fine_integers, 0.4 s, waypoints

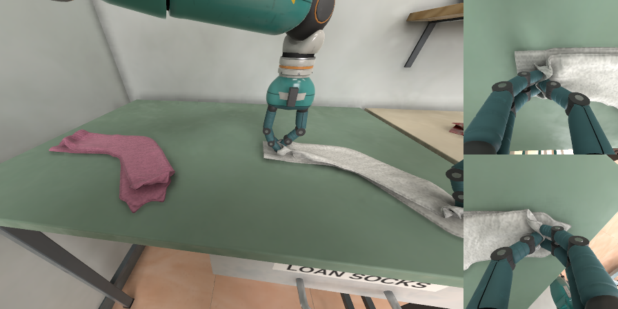R 384 -320 165, 1 0 -100, -84 -55 -1, 0, tips 0 -7 146, 12 6 148, -12 5 147. L 527 -55 166, 0 -1 -100, -6 -100 1, 0, tips 0 5 146, 12 -5 147, -12 -5 148. Base. Head 9 36. Camera 195 13 360, 80 12 -58, 15 -99 0
38387,-31957,16465,-27631,14930,-141,0,0,-654,14638,1151,586,14787,-1152,541,14720,52703,-5488,16612,31336,-939,0,0,0,510,14609,1152,-532,14726,-1152,-528,14753,0,0,0,1487,6206

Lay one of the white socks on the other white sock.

38183,-31988,16477,-27633,14933,-173,0,0,1796,13088,1152,-1314,13687,-1152,-1159,13720,52781,-5258,16614,31355,-936,18,1,0,-1740,13059,1151,1283,13705,-1151,1272,13653,12,7,0,1481,6208
